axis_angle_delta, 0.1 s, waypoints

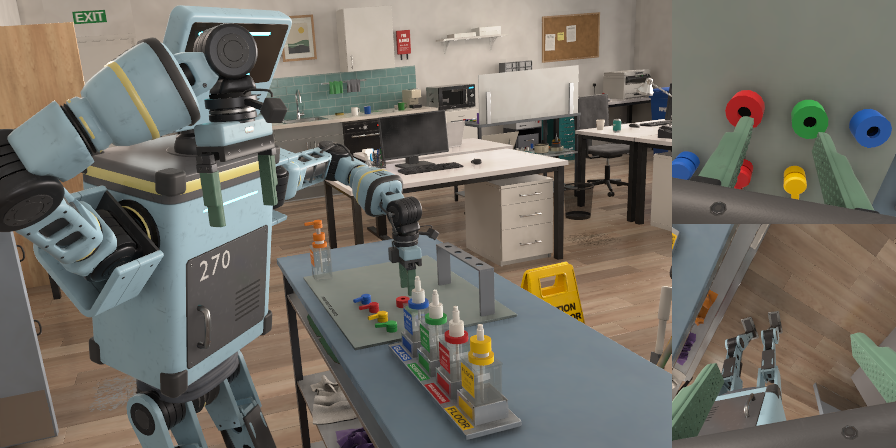R 361 -269 1335, 0 0 -100, 0 -100 0, 110. L 272 482 926, -1 0 -100, 65 -76 0, 52. Base. Camera 886 -922 1515, -49 84 -25, 87 48 -9

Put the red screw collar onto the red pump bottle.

right position: 0.0 0.1 0.0; rotation: -0.11 0.76 0.64 0.1
left position: -2.7 2.6 -1.8; rotation: -0.01 0.00 1.00 4.0
base: 0.0 0.0 0.0
